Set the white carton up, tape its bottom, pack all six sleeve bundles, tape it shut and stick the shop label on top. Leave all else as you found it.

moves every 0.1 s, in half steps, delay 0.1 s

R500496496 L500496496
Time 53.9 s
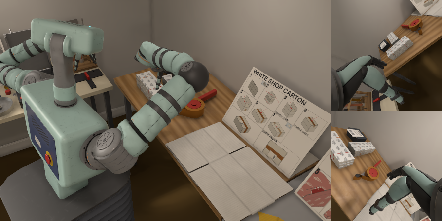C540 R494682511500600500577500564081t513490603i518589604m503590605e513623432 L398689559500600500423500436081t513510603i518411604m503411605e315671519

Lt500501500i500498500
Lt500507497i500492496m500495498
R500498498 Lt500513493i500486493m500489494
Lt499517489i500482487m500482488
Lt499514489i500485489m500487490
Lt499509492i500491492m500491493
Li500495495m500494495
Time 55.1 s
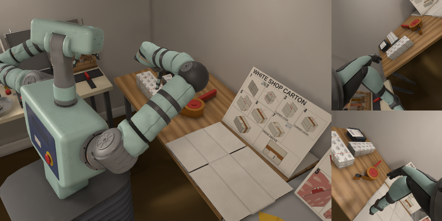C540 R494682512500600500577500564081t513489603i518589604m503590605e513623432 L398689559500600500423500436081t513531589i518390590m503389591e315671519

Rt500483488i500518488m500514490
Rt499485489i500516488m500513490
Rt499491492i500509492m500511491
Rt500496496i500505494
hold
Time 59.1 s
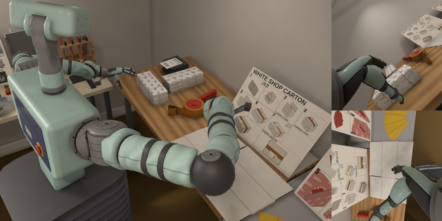C540 R551681444536538585502591458081t513469589i518610590m503611591e518626349 L447719564560580504422560483081t513510603i518411604m503410605e340667540

R487534514498526518500e522508536 L518506429537574504500
R486538522501530522500 L514500430533576508500
R487540526503534526500 L512496432528574513500
R489544529506546534500 L515494440522568518500
R491548529511558541500 L518494448518562520500
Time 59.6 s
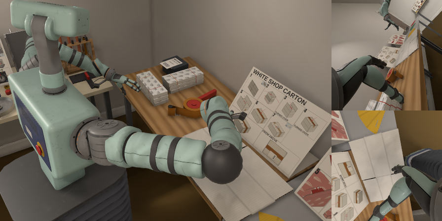C540 R549693450552548571467588465081t513469589i518610590m503611591e525630360 L452721546552585490430549552081t513510603i518411604m503410605e356653550

R493546527513564543500 L519494459515552522500
R494544521513566543500 L523494471513540525500
R495538513515566543500 L526494481511526525500
R497534508515568543500 L527494487511516523500
R499532506513568543500 L525492489511512521500
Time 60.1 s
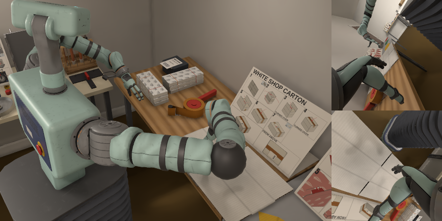C540 R548706455564565540426566512081t513469589i518610590m503611591e529640368 L457721539528595487443527578081t513510603i518411604m503410605e373646554

R499532506513568543500e506530515 L525494493509510521500
R503530508513568541500e503528510 L526492497510506519500
R505526507513568541500e500532504 L526488499510504519500
R507520505513568543500e500530504 L526482499512498517500
R508520503513568543500 L524482501514494514500
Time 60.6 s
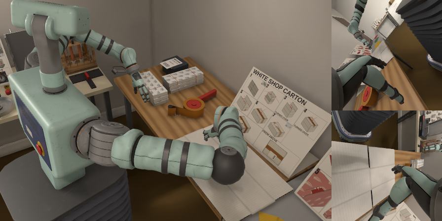C540 R549716456548587509433530568081t513469589i518610590m503611591e530648370 L464719539509599495443509582081t513510603i518411604m503410605e387640554

R510518503513570541500 L523480503514492514500
R511516505511570541500 L523478505514492514500
R508518503511568543500 L523480505514492514500
R510518503513566541500 L523482505512492513500
R508514501510554533500 L519484504509494511500
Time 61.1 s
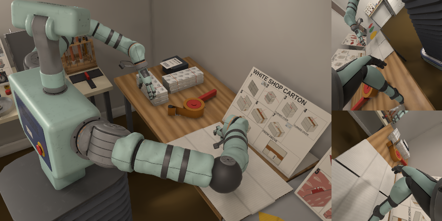C540 R551722457512599499484503599081t513469589i518610590m503611591e529656369 L471715541495600508437491577081t513510603i518411604m503410605e397632551

R504510500507538523500 L514486500509496509500
R502504500505520511500
R498498500502508504500 L500496500
hold
hold
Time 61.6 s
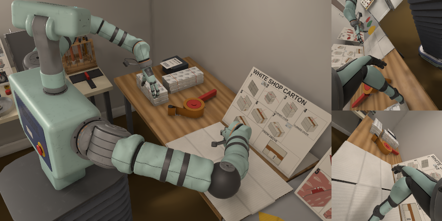C540 R552724457500600502503498600081t513469589i518610590m503611591e528658368 L473713541491599511436486576081t513510603i518411604m503410605e401630550

hold
hold
R498496498 L496496498
R496494498 L496496496
hold
hold
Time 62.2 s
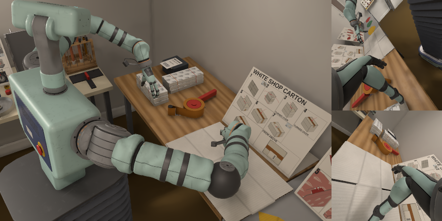C540 R551723457500600502503498600081t513469589i518610590m503611591e528658368 L472713541491599511436486576081t513510603i518411604m503410605e400630550

hold
B501502501
B505509504
B512519508
L495500509 B518529512
B523538516
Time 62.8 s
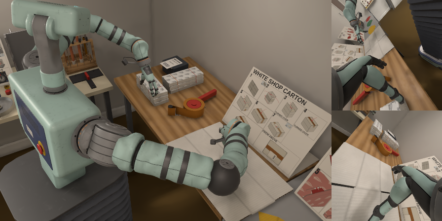C540 R550723465500600502501498600081t513469589i518610590m503611591e528658380 L470712547491599512435485575081t513510603i518411604m503410605e396630559

B528545519
B531551522
B532554523
B532554523
B531552522
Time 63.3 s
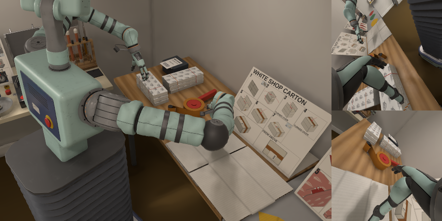C540 R542723504500600501494499600081t513469589i518610590m503611591e527658413 L456713581490599510430486570081t513510603i518411604m503410605e383630583

B528548520
B525542518
B521534515
B515525511
B509514506
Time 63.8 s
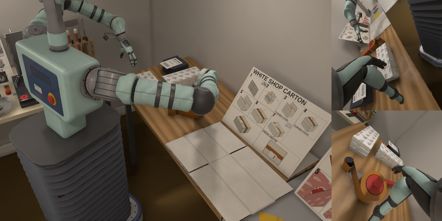C540 R530723545500600501486499599081t513469589i518610590m503611591e522658453 L438713615490599509425486564081t513510603i518411604m503410605e365629611

hold
R503498490
hold
hold
hold
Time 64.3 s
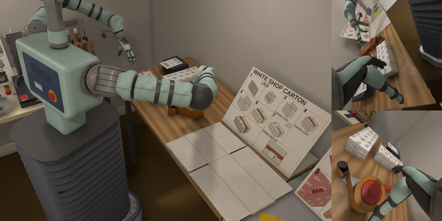C540 R529723546499600502486498599081t513469589i518610590m503611591e522658455 L437712616489599510424485564081t513510603i518411604m503410605e364630613

hold
hold
L498496496
hold
hold
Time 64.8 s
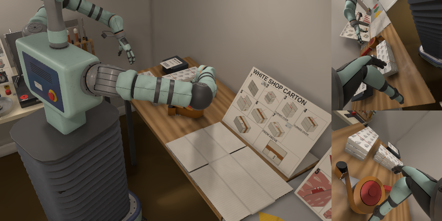C540 R529723547500600501486499599081t513469589i518610590m503611591e522658455 L437713616489599510424486564081t513510603i518411604m503410605e364630613

R503500510502492496500t500504504i500494505m500495504
R509504521503484494500t500509507i500489508m500490508
R514508531503474490500t500511508i500487509m500488509
R519512538504466485500t500509506i500487508m500488508
R521512542506464485500t500506504i500488507m500487507
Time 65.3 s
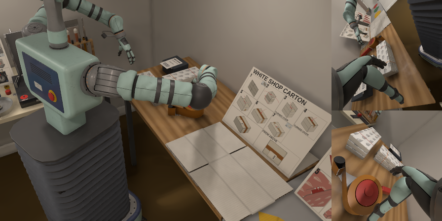C540 R532725552505600504470498596081t513477596i518599598m503601599e521662463 L437713616489599510424486564081t513510603i518411604m503410605e364630613

R523512542506464485500t500504503i500489506m500488506
R523512540506464485500t500504502i500490504m500488503
R521514538506466485500t500505503i500489502m500489501
R516520530505474487500t500508504i500490501m500488500
R509528521503482490500t500509504i500489500m500487500
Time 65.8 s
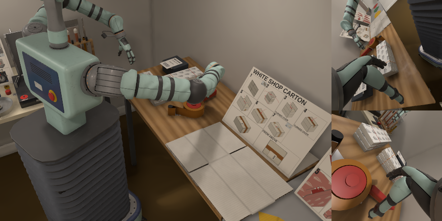C540 R539730564515598512440499580081t513485601i518582606m503583605e518668479 L437713616489599510424486564081t513510603i518411604m503410605e364630613

R503536510t500513503i500489500m500488501
R500540500502498498500t500512501i500489499m500488500
R500536496t500510500i500494500m500495500
R500530498t500510500i500495500m500495500
R498522498t500511500i500497500
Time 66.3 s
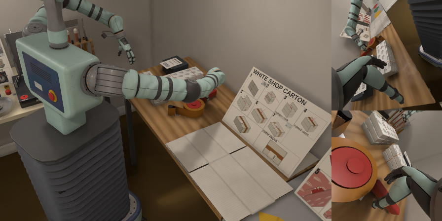C540 R540741566517597515436499576053t513502604i517568605m503567605e514674485 L437713616489599510424486564081t513510603i518411604m503410605e364630613

R498514498t500504500i500499500m500499500
Rt501510500i500493499m500496499
Rt500501500i500499500m500499500
R498496496t500504500
Rt500510499i500496500m500498500
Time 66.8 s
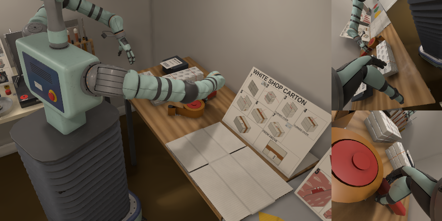C540 R540744566517597515436500577039t513512605i517563605m503564605e513675486 L437713616489599510424486564081t513510603i518411604m503410605e364630613

Rt500503500i500498500m500497500
Rt500505500i500496500m500495500
Rt500504500i500496500m500495500
Rm500495500
Rt500505500i500496500m500495500
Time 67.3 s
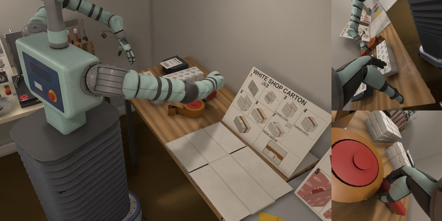C540 R540744566517597515436500577029t513518605i517559605m503559605e513675486 L437713616489599510424486564081t513510603i518411604m503410605e364630613

Rt500504500i500496500m500495500
Rt500504500i500496500m500495500
Rt500504500i500496500m500501500
Rt500507498i500496499m500497499
Rt502522492i500487495m500492496
Rt504534483i499478490m500486494
Rt505537480i499476488m501486493
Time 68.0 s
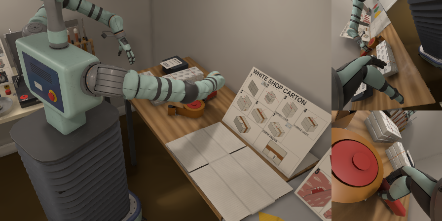C540 R540744566517597515436500577017t513525604i518554605m503554605e513675486 L437713616489599510424486564081t513510603i518411604m503410605e364630613

Ri499475488m501485493
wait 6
R496494498
hold
hold
R494488497502494496500
R488480497505488493500
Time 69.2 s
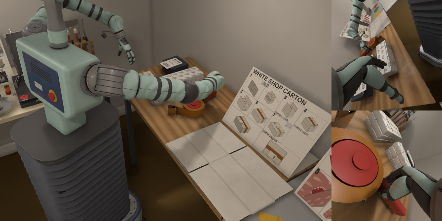C540 R540744566518597515434500575016t514525604i518553605m503553605e513675485 L437713616489599510424486564081t513510603i518411604m503410605e364630613

R482474498509478493500
R475472497511468491500
R467470496511460491500
R465468492511454491500t501537479m501488495
R461470491511452493500
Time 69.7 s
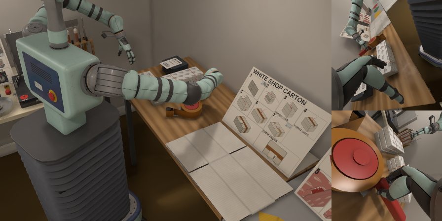C540 R533737566518593531414500551015t518525604i517553605m504551604e516673480 L437713616489599510424486564081t513510603i518411604m503410605e364630613

R456474489511452495500
R454476485512452497500
R452478482510450497500
R451480480508450499500
R449482480506452499500t498537479
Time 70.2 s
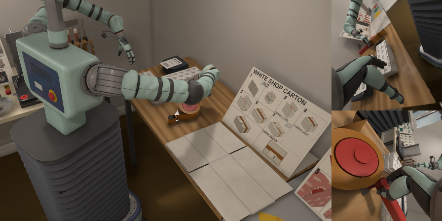C540 R522732563505589545401500512015t518525604i517553605m504551604e517671479 L437713616489599510424486564081t513510603i518411604m503410605e364630613

R448488482504450500500
R450492482502450500500
R448494482500450500500
R447496480500450500500t497537479
R449494480500450500500
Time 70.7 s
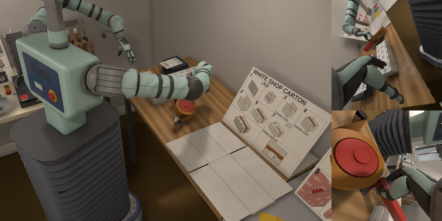C540 R506730558481587545408500461015t518525604i517553605m504551604e517668483 L437713616489599510424486564081t513510603i518411604m503410605e364630613

R451496478500450498500
R455496477498448498500
R457496477498450498500t496537479
R461498478498450498500
R465500478498450496500
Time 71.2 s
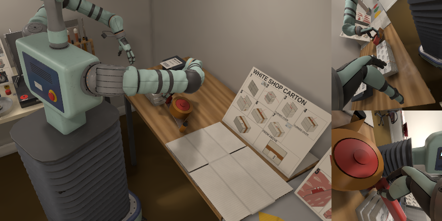C540 R494730552464587533432500426015t516525604i517553605m504551604e515665489 L437713616489599510424486564081t513510603i518411604m503410605e364630613

R469502479497450494500
R472506481497450492500
R478510482497450490500
R484512482497450490500
R490512481499452488500
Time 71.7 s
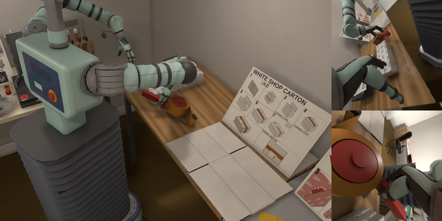C540 R487733546458590511474500404015t514525604i517553605m504552605e512661499 L437713616489599510424486564081t513510603i518411604m503410605e364630613

R496514482500452486500
R504518481500452484500
R510522483502454484500
R511522487504462483500
R509520489504470483500
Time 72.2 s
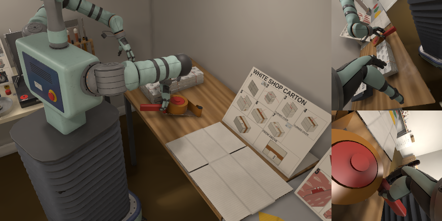C540 R488740541469595495517500402016t512525604i518553605m504553605e507658507 L437713616489599510424486564081t513510603i518411604m503410605e364630613

R505516491503482488500
R499510494503492492500
hold
Rt504536481m500485494
hold
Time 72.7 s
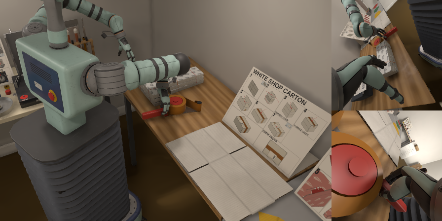C540 R489744540478597493529500404016t510525604i518553605m505554605e506658509 L437713616490599510424486564081t513510603i518411604m503410605e364630613

hold
R500496498502498500500
R500498498t503528488i499482493m499489496
Rt501510497i500494498m500496499
R500496498t500499500i500501500m500501500
Ri500502500
Rt500499500i500502500m500502500
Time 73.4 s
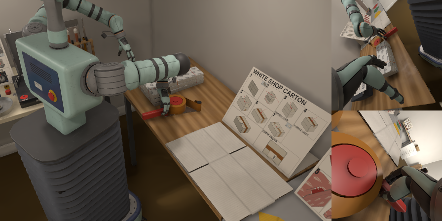C540 R489744540478597494530500404020t510522604i518554605m505556606e506658509 L437713616490599510424486564081t513510603i518411604m503410605e364630613

Rt500499500i500502500m500502500
Rt500494499i500505500m500506499
Rt502489499i500510500m500509499
Rt502492500i500508500m499507500
hold
Rt501500501m499501500
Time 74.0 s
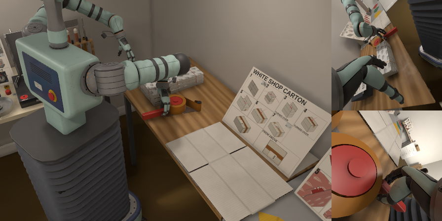C540 R490744540478597494530500404038t511513604i518564605m504564605e506658508 L437713616490599510424486564081t513510603i518411604m503410605e364630613

hold
Rt501501500
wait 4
R502498498
hold
hold
hold
R500470496t500494500i500506500m500506500
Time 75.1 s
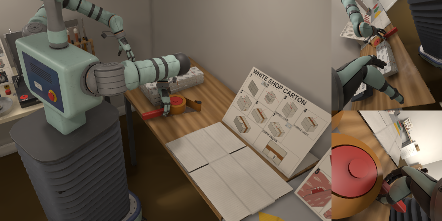C540 R490744540478597494530500404038t512514604i518564605m504565605e506658508 L437713616490599510424486564081t513510603i518411604m503410605e364630613

R500444496500504500500t500488500i500512500m500512500
R500432498496514500500t500484500i500516500m500516500
R500434498494526503500t500482500i500518500m500518500
R502456498490542503500t501482497i500517497m500518498
R506482499489558505500t501485495i500514495m500515496
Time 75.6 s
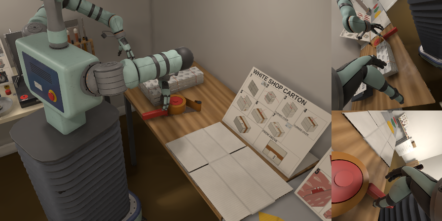C540 R490730540477597495515498401076t512496604i518585605m503584605e510650505 L437713616490599510424486564081t513510603i518411604m503410605e364630613

R514494502489564505500i500507496m500509497
R523494505487564506500i500506497
R527492507487564506500e506534481
R529492507489566505500e509534477
R529494507488566503500
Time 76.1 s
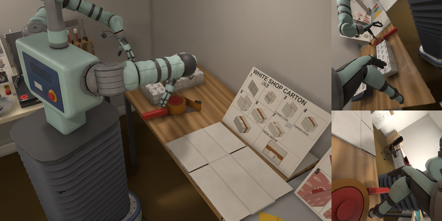C540 R495728542470595499456485411081t513484600i518592603m503595602e512657499 L437713616490599510424486564081t513510603i518411604m503410605e364630613

R529494509488564503500
R529492509489564505500i500503498
R529490509489564505500i500503498
R529490509488564503500i500503498
R527492509489564505500i500503498
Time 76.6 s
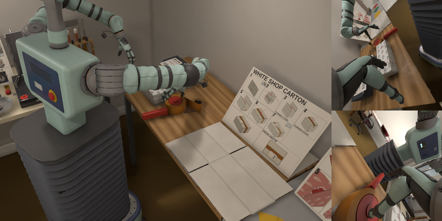C540 R504726546468594507414474456081t513484600i518592603m503595602e515663491 L437713616490599510424486564081t513510603i518411604m503410605e364630613

R527492507491566505500i500503498
R525492507490566503500i500503498
R523492507488564503500i500504498
R521492508489564505500
R519492508491566505500
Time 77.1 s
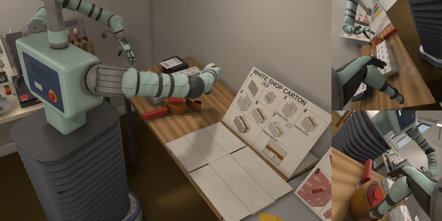C540 R511725549471595515407469518081t513484600i517592603m503595602e519667477 L437713616489599510424486564081t513510603i518411604m503410605e364630613

R519492508490564503500
R515492504492550503500
R508494503494536503500
R502496502498520502500
hold
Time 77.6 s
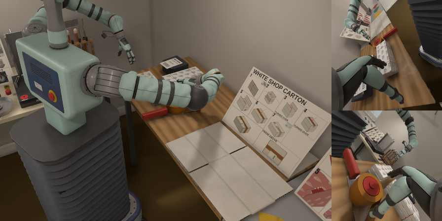C540 R516724550476595519427469561081t513484600i517592603m503595602e520668465 L437713616489599510424486564081t513510603i518411604m503410605e364630613

hold
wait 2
R496496498
R496496500
hold
hold
